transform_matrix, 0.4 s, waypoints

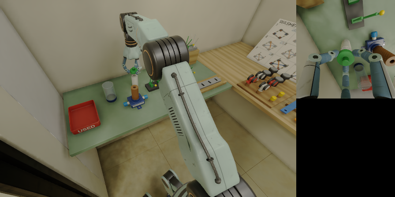R 587 -208 123, -1 1 -100, -52 85 1, 40, tips 0 -28 147, 24 13 146, -24 14 146. Camera 43 158 583, 51 -45 -73, -66 -75 0
matrix: -0.855 -0.519 -0.007 0.587 -0.519 0.854 0.007 -0.208 0.002 0.009 -1.000 0.123; gripper: 0.040; thumb: 0.000 -0.028 0.147; index: 0.024 0.013 0.146; middle: -0.024 0.014 0.146

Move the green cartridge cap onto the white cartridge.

matrix: -0.854 -0.520 -0.004 0.586 -0.520 0.854 0.005 -0.208 0.001 0.006 -1.000 0.120; gripper: 0.024; thumb: 0.000 -0.011 0.141; index: 0.006 0.003 0.138; middle: -0.006 0.002 0.138
